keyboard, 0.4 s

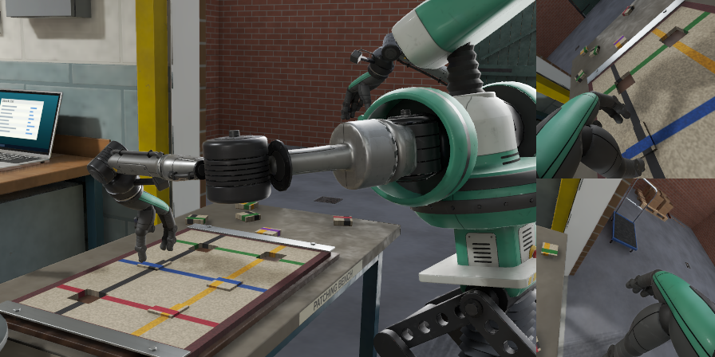R 252 172 1720, 0 100 2, -50 -2 86, 96, tips 15 -12 123, 21 106 124, 4 106 125, -13 107 122, -28 104 102. L -220 393 1196, 1 100 2, -46 2 -89, 62, tips 15 -8 124, 24 -85 125, 7 -85 126, -10 -40 66, -22 -39 59. Base. Camera 1248, 0 20 98, 100 -2 0

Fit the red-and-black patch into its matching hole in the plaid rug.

L> d47 r20 w46 q3
